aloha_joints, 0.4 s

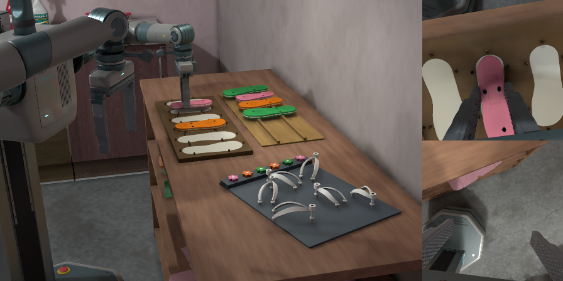R joints 120 56 -96 120 -66 98 -116, 473 -291 250, 0 0 -100, 0 -100 0, 128. L joints 119 103 -115 131 -93 96 58, 328 531 48, 0 0 -100, -48 88 0, 38. Torso joints 623. Base. Camera 1076 -1412 753, -29 88 -38, 95 31 -3
[2.072, 1.799, -2.013, 2.283, -1.624, 1.679, 1.004, 0.30, 2.100, 0.981, -1.680, 2.091, -1.150, 1.711, -2.019, 1.00, 0.623, 0.000, 0.000, 0.000]

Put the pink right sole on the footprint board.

[2.042, 1.799, -2.045, 2.279, -1.657, 1.628, 1.006, 0.49, 2.100, 0.981, -1.680, 2.090, -1.150, 1.711, -2.019, 1.00, 0.623, 0.000, 0.000, 0.000]
